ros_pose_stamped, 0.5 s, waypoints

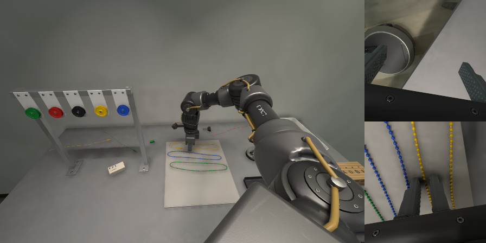R 529 -485 17, 0 0 -100, 71 -70 0, 16. L 440 340 255, 0 0 -100, 94 -34 0, 110. Base. Camera 115 -58 639, 60 -53 -60, -67 -75 0
right_pose: {position: {x: 0.5295, y: -0.4853, z: 0.0172}, orientation: {x: 0.923, y: 0.385, z: -0.001, w: 0.001}}
right_gripper: {position: 0.0156}
left_pose: {position: {x: 0.4400, y: 0.3404, z: 0.2548}, orientation: {x: 0.820, y: 0.572, z: -0.001, w: 0.000}}
left_gripper: {position: 0.1100}
base: {forward: 0.0000, left: 0.0000, turn_left: 0.000}

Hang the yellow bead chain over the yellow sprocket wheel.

right_pose: {position: {x: 0.5299, y: -0.4851, z: 0.0117}, orientation: {x: 0.923, y: 0.386, z: 0.000, w: 0.001}}
right_gripper: {position: 0.0000}
left_pose: {position: {x: 0.4401, y: 0.3402, z: 0.2548}, orientation: {x: 0.820, y: 0.572, z: -0.001, w: 0.000}}
